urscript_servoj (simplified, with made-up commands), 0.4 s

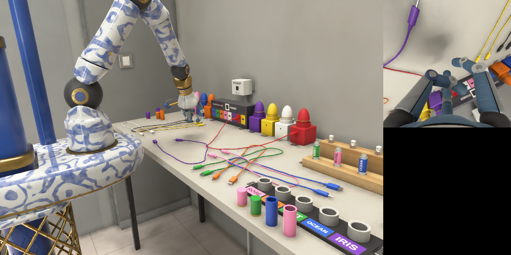R joints 21 29 36 123 -21 13 -14, 510 129 72, 30 25 -92, 68 61 40, 28, tips 0 28 102, 17 9 147, -17 9 147. Torso joints 553. Base. Camera -71 -895 360, 47 84 -26, 86 -50 -7
servoj([0.3630, 0.5081, 0.6292, 2.1396, -0.3631, 0.2353, -0.2412])
rq_move(204)
set_thumb([0.000, 0.028, 0.102])
set_index([0.017, 0.009, 0.147])
set_middle([-0.017, 0.009, 0.147])
set_torso([0.553])
set_base([0.000, 0.000, 0.0000])

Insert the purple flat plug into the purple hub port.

servoj([0.6255, 0.4757, 0.9634, 2.3206, -0.3806, 0.3510, -0.5694])
rq_move(205)
set_index([0.017, 0.009, 0.146])
